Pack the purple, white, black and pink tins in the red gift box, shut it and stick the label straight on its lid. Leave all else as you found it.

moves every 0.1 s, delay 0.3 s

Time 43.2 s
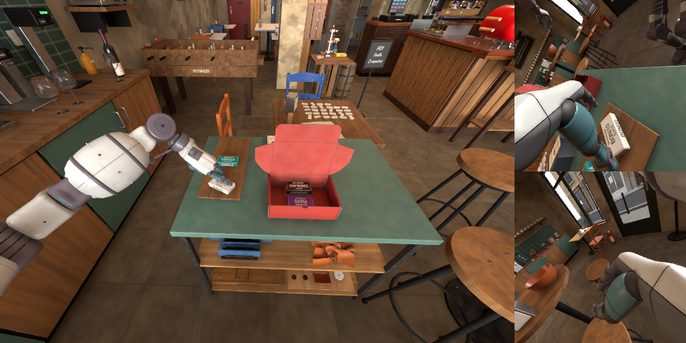C543 R662554267576550542539517409030t521533653i530583655m506583654e645474180 L458630381520592535413500549080t521510653i521374654m509445592e363598290 E515542

L507526510
L506525510t500497500i500505501
L505522509t500493500i500509501
L504517506t500491500i500511500
L502509503t500490500i500510500
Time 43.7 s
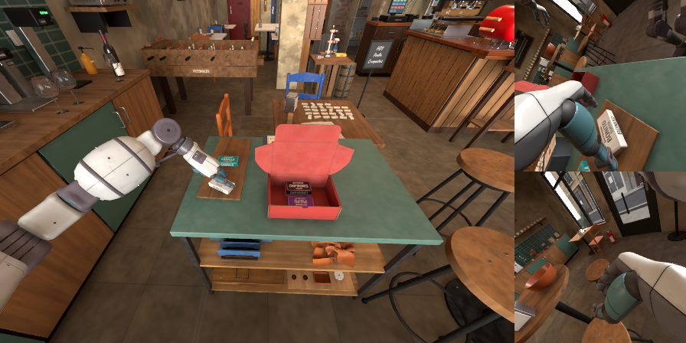C543 R662554267576550542539517409030t521533653i530583655m506583654e645474180 L460636383520592535413500549080t521510653i521374654m509445592e366602291 E515542

Lt500490500i500499500
Lt500496501i500504501
Lt500492501i501512501m500500497
L500499500t500488501i501519501m500501496
L499490499t500486501m500500496
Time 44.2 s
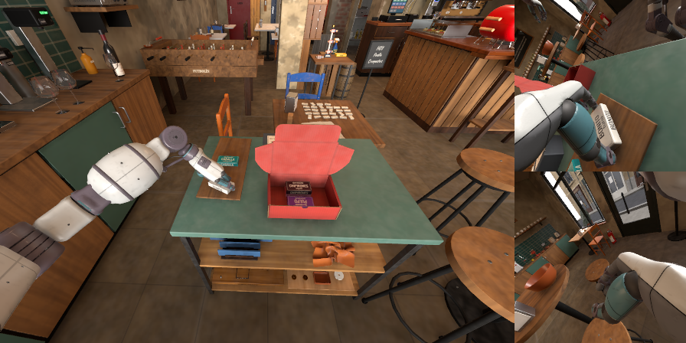C543 R662554267576550542539517409030t521533653i530583655m506583654e645474180 L461644386520592535413500549065t521500653i521383654m509445592e369605292 E515542

L499477498t501483501i501517501m500500496
L501462496m500500496
L505455493500498500500m500500496
L519461488500493500500m500500496
L536474482500488500500e501497503
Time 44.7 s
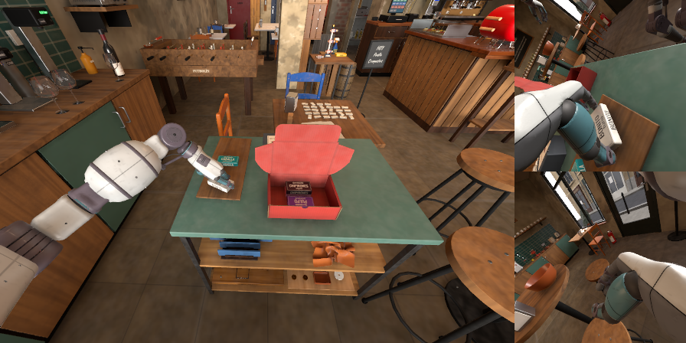C543 R662554267576550542539517409030t521533653i530583655m506583654e645474180 L461639386520592535413500549064t521500653i521386654m509445587e369603292 E515542

L546486479500486500500t500484501m500500496
L549490479500485499500
L551495480500486499500
L551496482500488499500m500499499
L552497484500490499500
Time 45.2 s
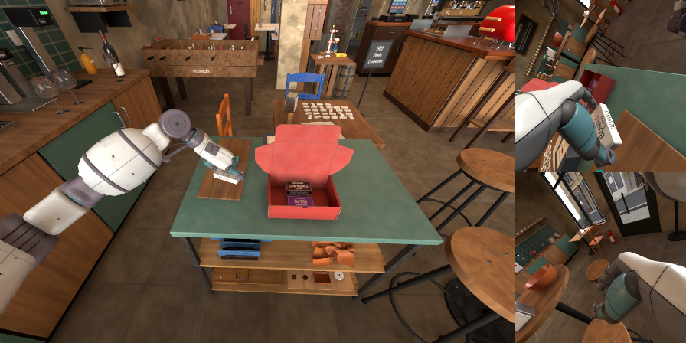C543 R662555267576550542539517409030t521533653i530583655m506583654e645474180 L474623379513592538406499535064t522500653i521386654m509445581e369600295 E515542

L552498486500492500500
L553499488500494500500
L553501489500495499500
L553501490501496499500
L552501490501496500500
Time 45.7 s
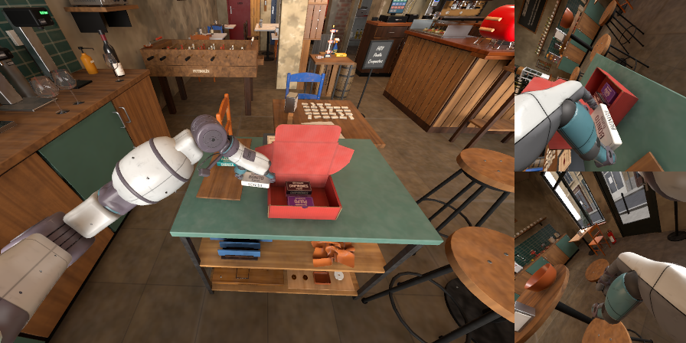C543 R662555267576550542539517409030t521533653i530583655m506583654e645474180 L501621370505592539401499514065t522500653i521386654m509444579e383608302 E515542

L550500490500496500500
L546500491500496499500
L535500493
L524500495501498500500
L511500498
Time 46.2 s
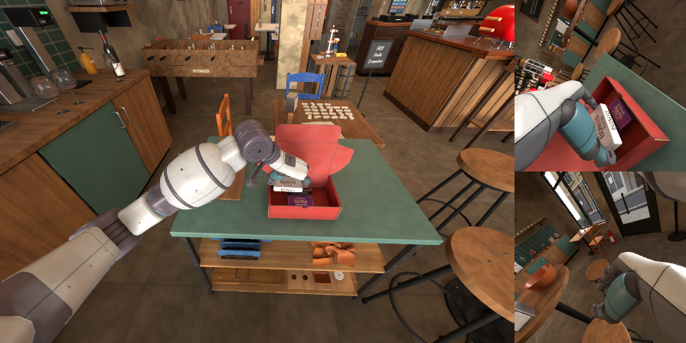C543 R662555267576550542539517409030t521533653i530583655m506583654e645474180 L529622365501592540400499505065t522500653i521386654m509444579e407615310 E515542

L503500499
hold
hold
L499511498
L499523497500501500500
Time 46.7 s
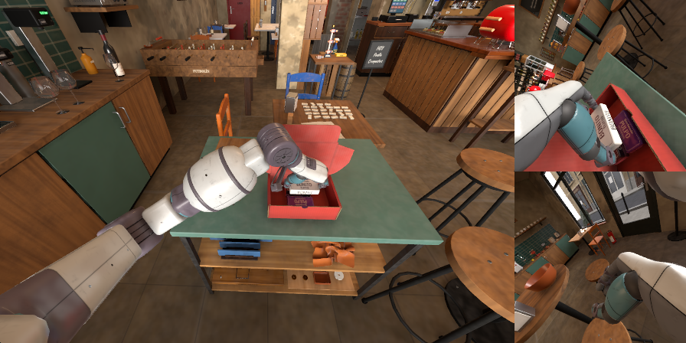C543 R662555267576550542539517409030t521533653i530583655m506583654e645474180 L540622363500592540400499502065t522500653i521386654m509444579e417617312 E515542

L499532498
L500532501500501499500
L500529501
L500522502500500500500t499488501i501512501
L500513501t500496501i500504501
